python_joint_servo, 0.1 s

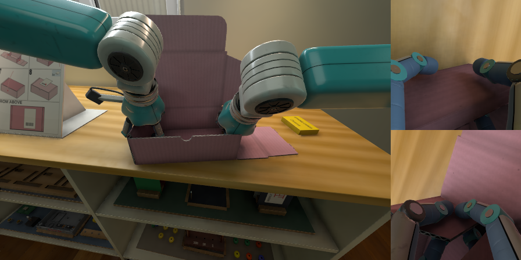R joints 62 34 -74 111 21 -86 -67, 501 -90 25, 68 2 -73, -68 40 -62, 8, tips 0 -12 123, 8 0 123, 0 9 123, -5 0 122. L joints 79 35 -86 106 47 -89 -39, 495 125 33, 49 20 -85, 53 70 47, 45, tips 0 31 122, 32 0 122, 0 -27 122, -19 0 122. Torso joints 350. Base. Head 0 31. Camera 168 0 224, 86 0 -52, 0 -100 0
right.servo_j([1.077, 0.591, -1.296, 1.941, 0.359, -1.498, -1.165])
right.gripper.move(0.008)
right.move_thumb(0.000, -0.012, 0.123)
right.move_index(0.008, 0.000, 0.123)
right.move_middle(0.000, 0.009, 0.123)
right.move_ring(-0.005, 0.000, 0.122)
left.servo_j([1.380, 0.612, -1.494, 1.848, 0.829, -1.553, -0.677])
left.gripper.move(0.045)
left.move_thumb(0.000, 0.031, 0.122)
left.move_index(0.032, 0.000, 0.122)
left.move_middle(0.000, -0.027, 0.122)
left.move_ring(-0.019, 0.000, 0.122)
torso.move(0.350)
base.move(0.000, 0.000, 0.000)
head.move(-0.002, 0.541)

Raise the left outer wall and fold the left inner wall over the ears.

right.servo_j([1.075, 0.586, -1.306, 1.931, 0.348, -1.501, -1.164])
right.gripper.move(0.000)
right.move_thumb(0.000, 0.000, 0.115)
right.move_index(-0.010, 0.000, 0.111)
right.move_middle(0.000, -0.011, 0.111)
right.move_ring(0.013, 0.000, 0.110)
left.servo_j([1.375, 0.614, -1.500, 1.852, 0.814, -1.550, -0.671])
left.gripper.move(0.039)
left.move_thumb(0.000, 0.030, 0.122)
left.move_index(0.029, 0.000, 0.121)
left.move_middle(0.000, -0.023, 0.121)
left.move_ring(-0.014, 0.000, 0.120)
head.move(0.000, 0.540)
